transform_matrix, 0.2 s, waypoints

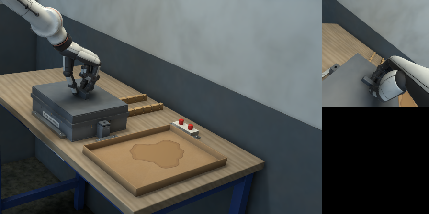R 541 79 120, 5 2 -100, 98 21 5, 10, tips 22 50 176, 33 82 178, 9 81 178, -15 61 79, -31 59 72. Base. Camera 9 -1335 690, 49 79 -38, 87 -48 12
matrix: -0.211 0.976 0.045 0.541 0.977 0.211 0.018 0.079 0.008 0.048 -0.999 0.120; gripper: 0.010; thumb: 0.022 0.050 0.176; index: 0.033 0.082 0.178; middle: 0.009 0.081 0.178; ring: -0.015 0.061 0.079; little: -0.031 0.059 0.072
base: 0.000 0.000 0.000

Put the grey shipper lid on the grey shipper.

matrix: -0.202 0.978 0.054 0.541 0.979 0.202 0.010 0.079 -0.001 0.055 -0.999 0.115; gripper: 0.000; thumb: 0.024 0.079 0.165; index: 0.031 0.067 0.172; middle: 0.008 0.067 0.171; ring: -0.015 0.062 0.079; little: -0.030 0.059 0.073
base: 0.000 0.001 0.000
